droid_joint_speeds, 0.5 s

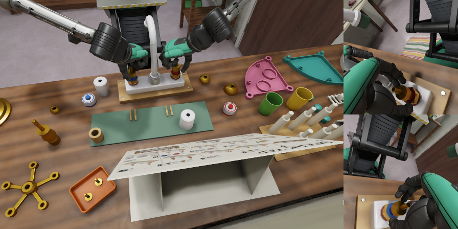R joints 98 32 -103 91 128 -79 -98, 408 -48 859, 0 0 -100, -86 52 0, 37, tips 15 21 124, 24 72 125, 7 73 126, -9 40 65, -22 39 59. L joints 94 48 -98 101 122 -71 -82, 409 104 859, 0 1 -100, 59 81 0, 37, tips 15 -20 125, 23 -72 125, 7 -73 125, -10 -40 65, -21 -38 59. Torso joints 223. Base. Camera 887 -40 1335, -52 15 -84, 22 98 5

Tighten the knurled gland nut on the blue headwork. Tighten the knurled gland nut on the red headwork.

[0.09, -0.50, -0.13, -0.25, -0.26, -0.69, -1.26, 0.72, 0.000, 0.015, -0.003, -0.001, -0.007, -0.001, -0.001, -0.009, -0.003, 0.000, 0.002, 0.001, 0.000, 0.000, 0.000, 0.19, 0.44, -0.28, 0.64, -0.83, 0.93, 1.87, 0.73, 0.001, -0.017, -0.002, 0.001, 0.008, -0.001, 0.000, 0.008, -0.001, 0.000, -0.002, 0.002, 0.000, 0.000, 0.000, 0.001, 0.000, 0.000, 0.000]
